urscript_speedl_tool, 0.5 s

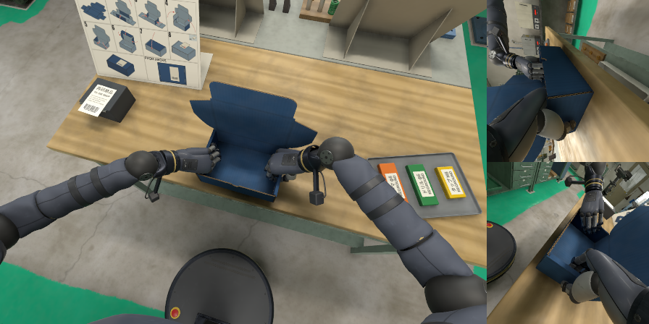R 103 643 216, 6 100 -2, -96 6 28, 4, tips 15 39 122, 21 59 124, 4 59 124, -12 59 121, -28 60 109. L -113 648 295, 21 70 69, -96 0 29, 4, tips 15 -36 124, 21 -55 125, 4 -56 125, -12 -57 121, -27 -56 109. Base. Camera 1527, -1 92 39, 100 1 0

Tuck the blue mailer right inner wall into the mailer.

speedl(in_tool([-0.001, -0.005, -0.003, -0.23, 0.00, -0.01]), a=5) # right
rq_move(255) # right
set_thumb([0.000, 0.000, 0.000]) # right
set_index([0.000, 0.000, 0.000]) # right
set_middle([0.000, 0.000, 0.000]) # right
set_ring([-0.001, -0.002, 0.000]) # right
set_little([0.002, -0.003, 0.000]) # right
speedl(in_tool([0.000, 0.000, 0.000, 0.00, 0.00, 0.00]), a=5) # left
rq_move(255) # left
set_thumb([0.000, 0.000, 0.000]) # left
set_index([0.000, 0.000, 0.000]) # left
set_middle([0.000, 0.000, 0.000]) # left
set_ring([0.000, 0.000, 0.000]) # left
set_little([0.000, 0.000, 0.000]) # left
set_base([0.000, 0.000, 0.000])
